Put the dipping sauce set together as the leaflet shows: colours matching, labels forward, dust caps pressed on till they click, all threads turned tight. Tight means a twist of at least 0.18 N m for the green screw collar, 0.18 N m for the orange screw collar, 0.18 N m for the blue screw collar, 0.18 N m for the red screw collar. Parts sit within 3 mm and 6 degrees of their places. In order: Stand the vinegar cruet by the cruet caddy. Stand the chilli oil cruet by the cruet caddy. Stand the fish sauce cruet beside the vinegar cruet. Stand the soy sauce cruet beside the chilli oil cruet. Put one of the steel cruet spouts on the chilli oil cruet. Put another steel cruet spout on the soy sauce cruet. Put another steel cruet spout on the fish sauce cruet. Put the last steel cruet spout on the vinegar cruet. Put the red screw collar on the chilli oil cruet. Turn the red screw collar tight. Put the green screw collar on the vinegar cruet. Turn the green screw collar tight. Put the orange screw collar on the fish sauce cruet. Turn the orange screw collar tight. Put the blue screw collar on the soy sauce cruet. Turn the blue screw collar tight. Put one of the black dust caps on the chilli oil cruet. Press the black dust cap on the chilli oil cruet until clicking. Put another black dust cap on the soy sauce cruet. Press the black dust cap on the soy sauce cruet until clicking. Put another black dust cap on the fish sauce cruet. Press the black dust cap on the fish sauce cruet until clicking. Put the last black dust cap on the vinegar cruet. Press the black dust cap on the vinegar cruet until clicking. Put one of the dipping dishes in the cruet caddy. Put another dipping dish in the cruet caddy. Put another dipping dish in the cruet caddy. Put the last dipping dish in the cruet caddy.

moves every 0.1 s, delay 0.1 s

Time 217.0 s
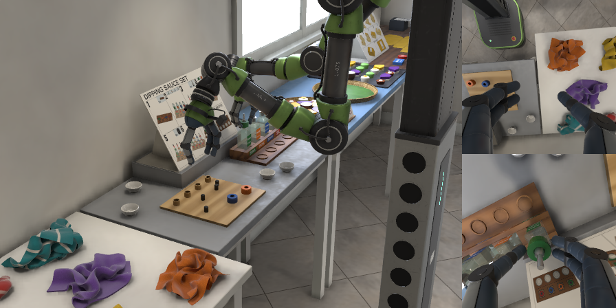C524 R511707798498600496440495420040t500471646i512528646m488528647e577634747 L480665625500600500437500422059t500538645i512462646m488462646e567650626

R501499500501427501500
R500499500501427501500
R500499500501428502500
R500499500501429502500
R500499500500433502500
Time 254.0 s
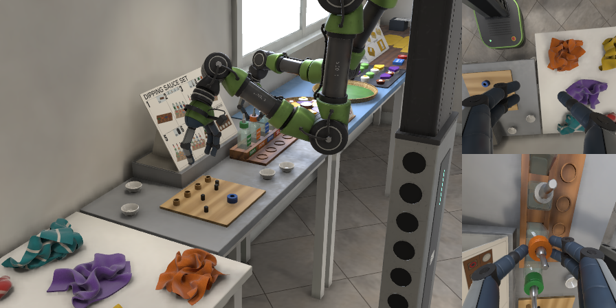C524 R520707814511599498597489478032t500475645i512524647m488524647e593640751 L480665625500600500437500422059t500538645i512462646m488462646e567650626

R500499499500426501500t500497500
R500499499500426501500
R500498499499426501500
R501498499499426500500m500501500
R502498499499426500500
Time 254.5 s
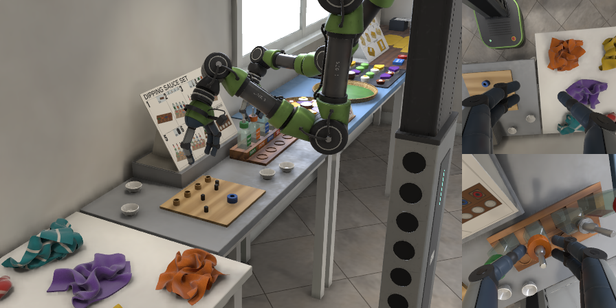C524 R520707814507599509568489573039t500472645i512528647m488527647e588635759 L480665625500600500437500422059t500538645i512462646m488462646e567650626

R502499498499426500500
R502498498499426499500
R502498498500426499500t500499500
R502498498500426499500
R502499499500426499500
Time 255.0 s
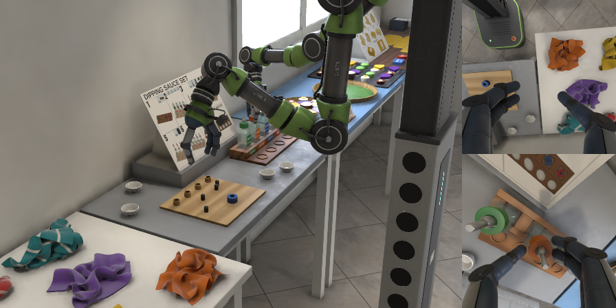C524 R521707814496599511470488595039t500471645i512528647m488527647e578625767 L480665625500600500437500422059t500538645i512462646m488462646e567650626

R502498499500426499500
R502498500500426499500
R502498500500426499500
R501499500501426499500
R501499500501426499500
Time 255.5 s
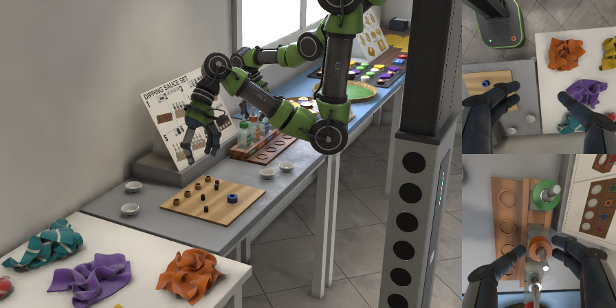C524 R521707815488599502403488520040t500471645i512528647m488527647e574624765 L480665625500600500437500422059t500538645i512462646m488462646e567650626

R501499500501425499500
R501499500501425499500
R501500500501426500500
R501500500501426500500
R501499500501426500500
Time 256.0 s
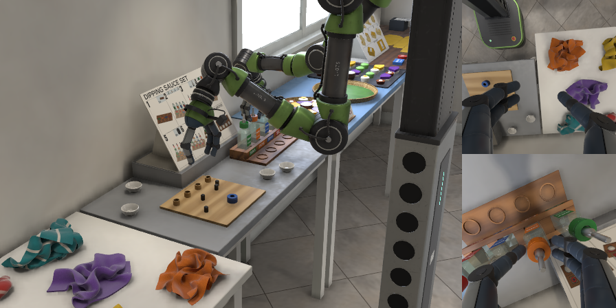C524 R520707815494599490443488419040t500471645i512528647m488527647e582634754 L480665625500600500437500422059t500538645i512462646m488462646e567650626

R500499500501426500500
R500499500501426501500
R500499500501427501500
R500499500501431501500
R500499501502450502500
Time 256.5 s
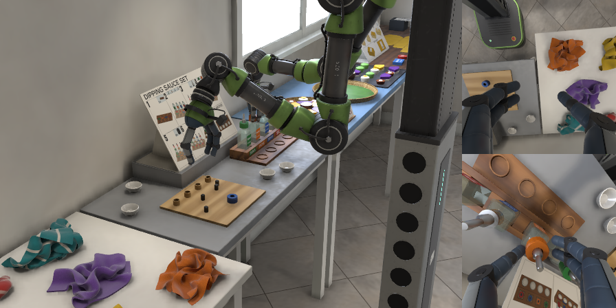C524 R520707814504599489533488406040t500471645i512528647m488527647e590639750 L480665625500600500437500422059t500538645i512462646m488462646e567650626

R500499501501472502500
hold
hold
hold
R501499499500500500500
Rt500505500i500494500m500494500
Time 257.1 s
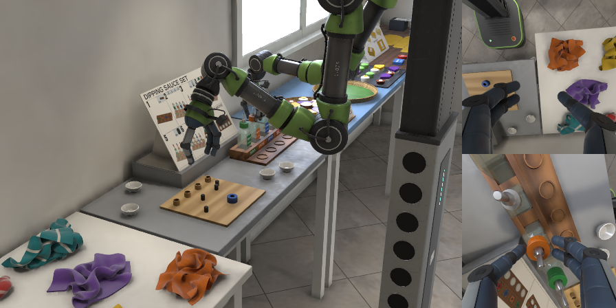C524 R520707815506599492563490423040t500471645i512528647m488527647e593641749 L480665625500600500437500422059t500538645i512462646m488462646e567650626

hold
Rt500505500
Rt500505500i500494500m500494500
Rt500500499i500494500m500494500
Rt500501499i500498499m500499499
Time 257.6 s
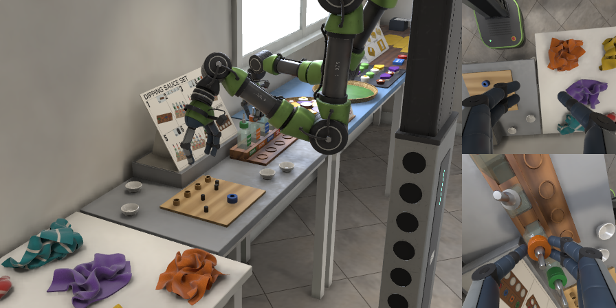C524 R520707815506599492563490423030t500475646i512522647m488521647e593641749 L480665625500600500437500422059t500538645i512462646m488462646e567650626

R502500499500510500500t500506498i500497498m500497498
R502500499500531500500t500512497i500495498m500496498
R502500500500552500500t500513497i500493498m500493498
R502499500500566500500i500492498m500492498
R502499500500572500500
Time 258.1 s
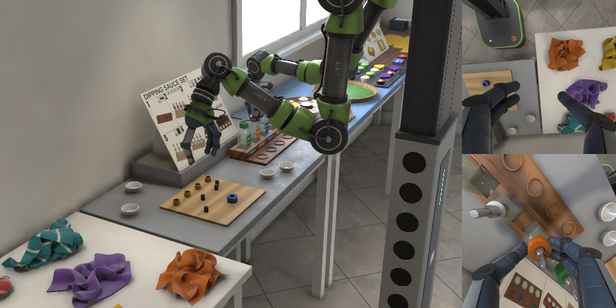C524 R520707815503599489532489406027t500477645i512521647m488521646e591640749 L480665625500600500437500422059t500538645i512462646m488462646e567650626

R502499500500574500500
R502500499501574499500i500491497
R502500499500574499500
R502499499500574499500
R502499498499575499500
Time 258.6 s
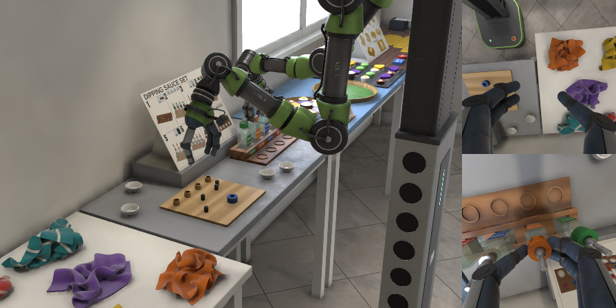C524 R521707815491599492434489425027t500477645i512521647m488520646e583635753 L480665625500600500437500422059t500538645i512462646m488462646e567650626

R502499498499575499500
R502499498499574499500
R502499498499574499500
R501499498499574499500
R501499498499574500500
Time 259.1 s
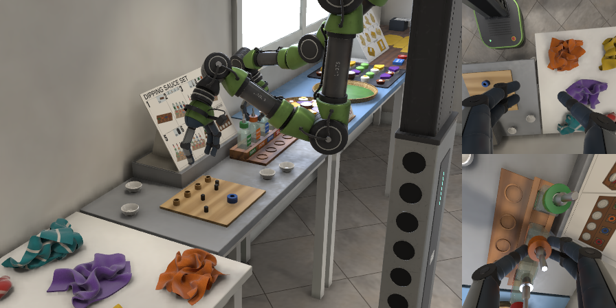C524 R520707814489599504406488531027t500477645i512521646m488520646e573623764 L480665625500600500437500422059t500538645i512462646m488462646e567650626

R501499498499574500500
R501499498499574500500
R501499498499574500500
R501499498499574501500
R500499499499574501500
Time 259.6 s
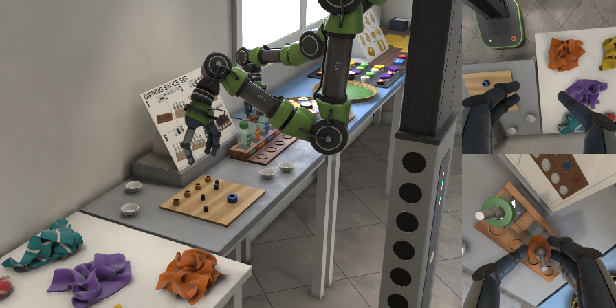C524 R520708814498599512481488597027t500477645i512521646m488520646e577625767 L480665625500600500437500422059t500538645i512462646m488462646e567650626

R500499499499574501500
R500499499499574501500
R500499499500574501500
R500499499500574501500
R500499500500575501500
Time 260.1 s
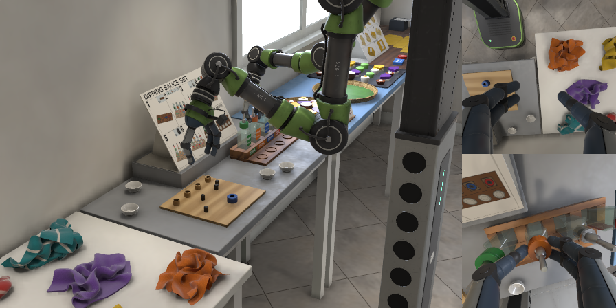C524 R520708814508599508568489572027t500477645i512521646m488520646e586632762 L480665625500600500437500422059t500538645i512462646m488462646e567650626

R500499500500575501500
R501499501501574501500
R501499501501572501500
R501499501502565501500
R500499500502545501500
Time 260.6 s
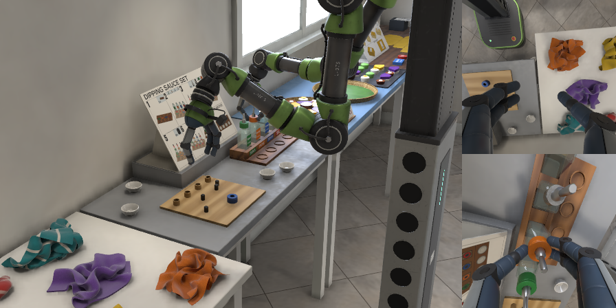C524 R520707815510599496597489477027t500476645i512519646m488522647e593639753 L480665625500600500437500422059t500538645i512462646m488462646e567650626

Ri500497499m500488496
hold
Ri500499500m500487496
hold
Rt500509497i500499500m500488496
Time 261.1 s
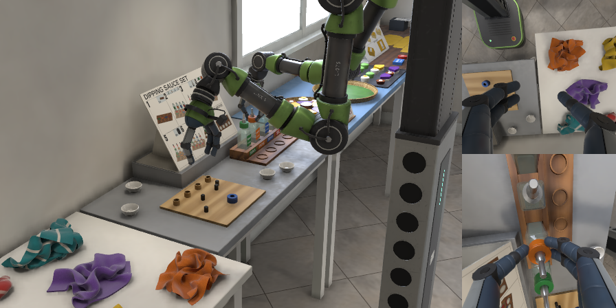C524 R520707815508600495586491450026t500477645i512517645m488523647e594641750 L480665625500600500437500422059t500538645i512462646m488462646e567650626

Rt500504499i500499500m500495499
R502500499500499499500t500499500i500500499m500501500
R502500498500485499500t500498500i500502500m500502500
R502500498500466499500t500497500i500503500m500503500
R501500498500450499500t500496500i500504500m500504500
R500499499500441500500t500496500i500508501m500504500
R500498499500438501500t500496500
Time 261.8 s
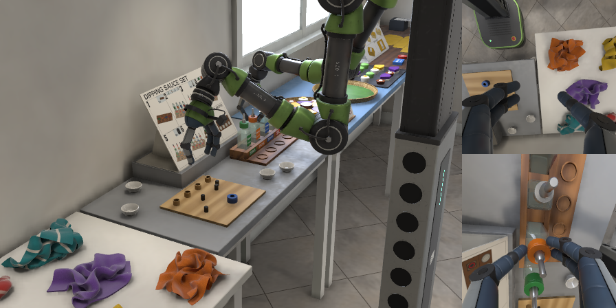C524 R520708814511599498597489477033t500473645i512520645m488526647e593640752 L480665625500600500437500422059t500538645i512462646m488462646e567650626

R501498499500438501500t500498500i500506501m500501499
R500498499500451501500t500501500
R500499499500471501500
hold
hold
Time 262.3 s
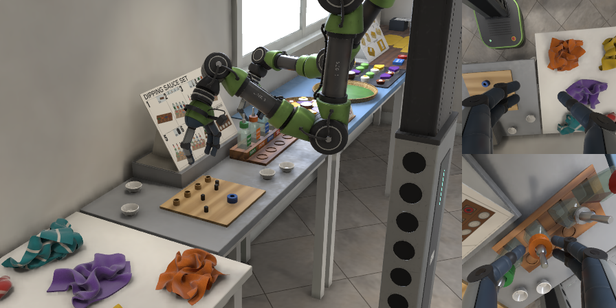C524 R520707814509599506586489549040t500470645i512527646m488528646e589636758 L480665625500600500437500422059t500538645i512462646m488462646e567650626

hold
hold
R501499500500500500500t500505500i500496500m500495500
R501499500500499500500
Rt500505500i500495500
R501499499500500500500t500505500i500495500m500496500
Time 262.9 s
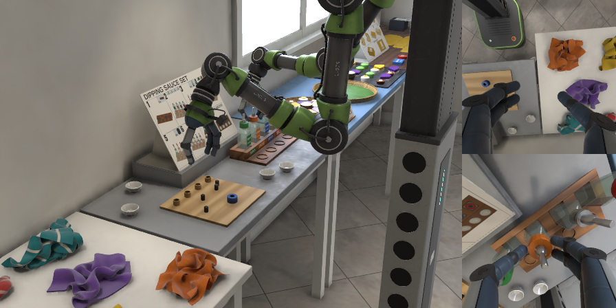C524 R520708814509599506585490552033t500475645i512525646m488525646e589636758 L480665625500600500437500422059t500538645i512462646m488462646e567650626

Rt500501500i500501500m500496500
R501499499500500500500t500499500i500501500m500496500
Rt500499500m500495500
R501499499500500500500t500506498i500495499m500497499
Rt500514495i500489497m500493497
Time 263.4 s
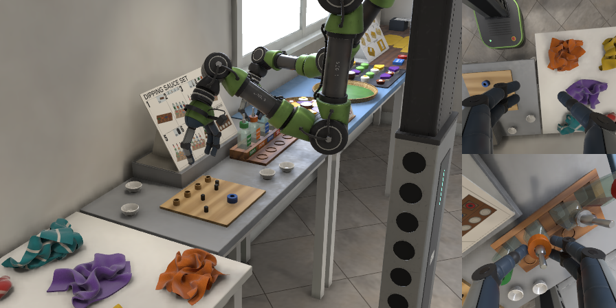C524 R520707814509599506585490552031t500475646i512525647m488521647e589636758 L480665625500600500437500422059t500538645i512462646m488462646e567650626

R500499499500503500500t500513496i500490498m500494498
R500499500500516500500t500512496i500490497m500493497
R500499500500533500500t500514496i500488497m500490497
R501499500500545500500t500516495i500486496m500488496
R501499500500548501500t500516494i500485495
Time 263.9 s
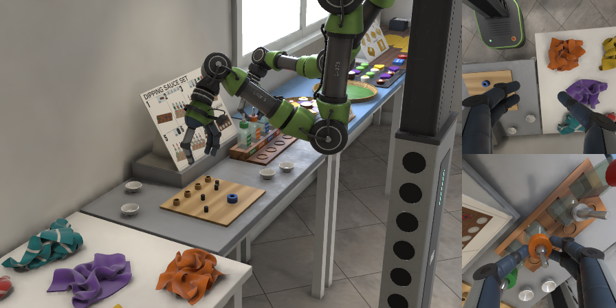C524 R520708814510599503594489533026t500479645i512524647m488519646e590637757 L480665625500600500437500422059t500538645i512462646m488462646e567650626

R501498501501535501500t500518493i500483494m500490496
R500499502501520501500t500519492i500479493
Rt500518492i500477492m500496499
Ri500476491m500498500
Rt500517493i500475491m500499501
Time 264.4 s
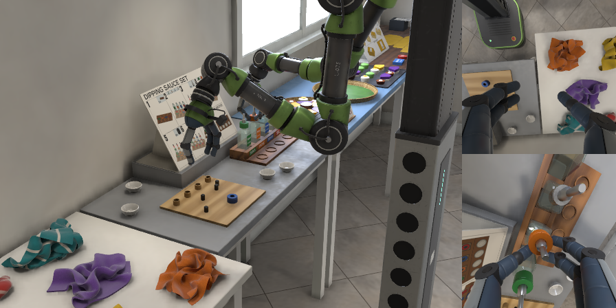C524 R520708814510599499599490496018t500483643i512526647m488510643e593639753 L480665625500600500437500422059t500538645i512462646m488462646e567650626

hold
Rt500509497i500487496
Rt500499500i500499500m500500499
Rt500498500i500501500m500502499
Rt500497500i500502500m500503500
R502499501500491500500t500497500i500503500m500505501
R502499500500475500500t500495501i500504500m500512502
R502499500500460500500t500493501m500516503
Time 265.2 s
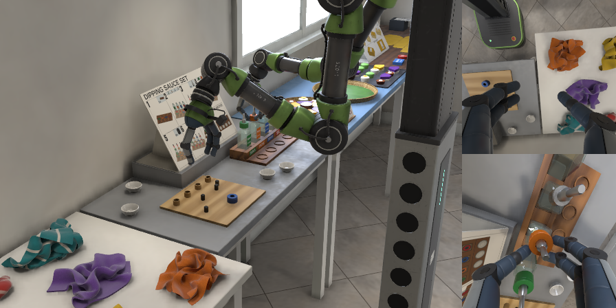C524 R520708814510599500599490497024t500479644i512529647m488512643e593639753 L480665625500600500437500422059t500538645i512462646m488462646e567650626

R502499499500452500500t500494501i500500499m500518503
R501499499500458500500t500496501i500497499m500510502
R501499498500473500500t500498501m500503501
Ri500498500
hold
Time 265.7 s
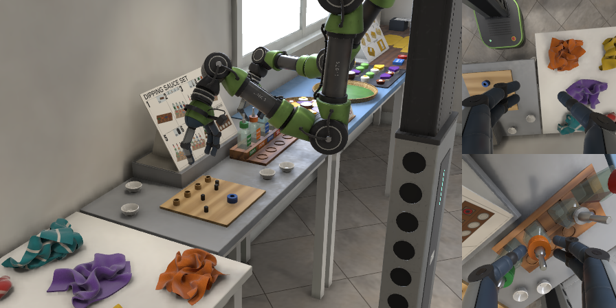C524 R520707814509599506586489550040t500472645i512529646m488529646e589636758 L480665625500600500437500422059t500538645i512462646m488462646e567650626

Rm500499500
hold
Rt500504500i500496500m500496500
R500499500500499500500t500505500i500495500m500495500
Rt500505500
Rt500505500i500495500m500495500
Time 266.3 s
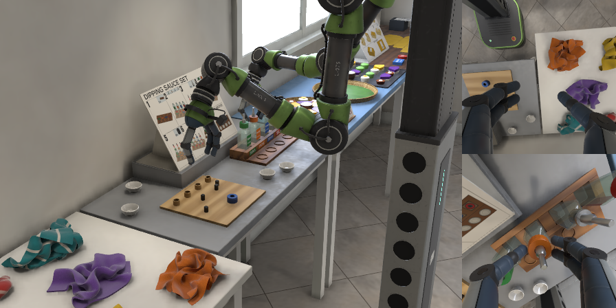C524 R520707814509599506585489552033t500475645i512525646m488525646e589636758 L480665625500600500437500422059t500538645i512462646m488462646e567650626

R501499499t500501500i500495500m500496500
Rt500499500i500501500m500495500
Rt500505498i500497499m500497499
Rt500515495i500491497m500492497
Rt500523491i500484495m500487495
Rt500517494i500487496m500489496
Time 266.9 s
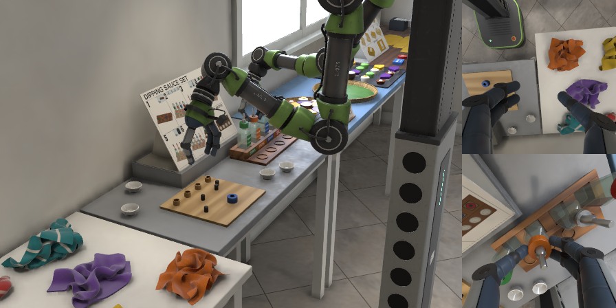C524 R520707814509599506585489552027t500478645i512523646m488522646e589636758 L480665625500600500437500422059t500538645i512462646m488462646e567650626

R501499499500503500500t500515495m500488496
R501499500500517500500i500486496
R501499500500533500500
R501499500500545500500
R501499499500548501500t500518493i500485495m500486495
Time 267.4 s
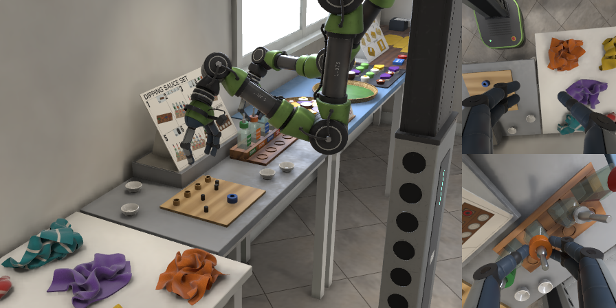C524 R520707814510599504591489539027t500478645i512523646m488522646e590637757 L480665625500600500437500422059t500538645i512462646m488462646e567650626

R500499501501536501500t500520492i500482494
Rt500522491i500480493m500488496
Ri500477492m500493498
Rt500519492i500476491m500495499
hold
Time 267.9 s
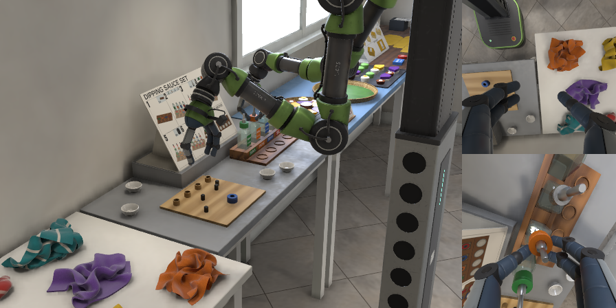C524 R520708814510599500599490497021t500481644i512525647m488514644e593639753 L480665624500600500437500422059t500538645i512462646m488462646e567650626

hold
Rt500510496i500487496m500497499
Rt500501500i500499500m500500499
Rt500498500i500501500m500502500
R502499501500498500500t500497500i500502500m500503500
R502500500500484500500t500496500i500503500m500504501
